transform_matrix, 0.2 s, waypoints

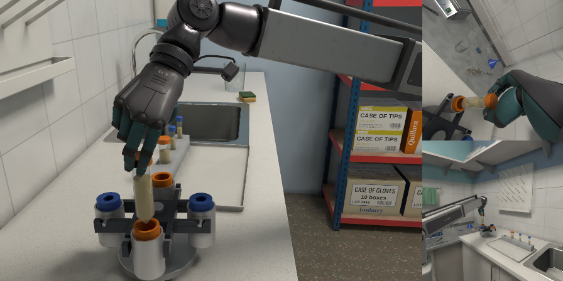R 804 334 245, 35 -5 -93, 14 99 0, 28, tips 15 26 122, 23 69 123, 6 69 123, -8 29 64, -17 31 57. Base. Camera 691 819 465, 2 -93 -37, -100 -2 0
matrix: -0.924 0.143 0.353 0.804 0.133 0.990 -0.053 0.334 -0.357 -0.002 -0.934 0.245; gripper: 0.028; thumb: 0.015 0.026 0.122; index: 0.023 0.069 0.123; middle: 0.006 0.069 0.123; ring: -0.008 0.029 0.064; little: -0.017 0.031 0.057
base: 0.000 0.000 0.000

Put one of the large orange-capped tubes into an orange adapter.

matrix: -0.922 0.143 0.360 0.802 0.135 0.990 -0.047 0.332 -0.363 0.005 -0.932 0.229; gripper: 0.013; thumb: 0.016 0.041 0.118; index: 0.023 0.061 0.122; middle: 0.006 0.062 0.121; ring: -0.008 0.029 0.063; little: -0.016 0.031 0.058
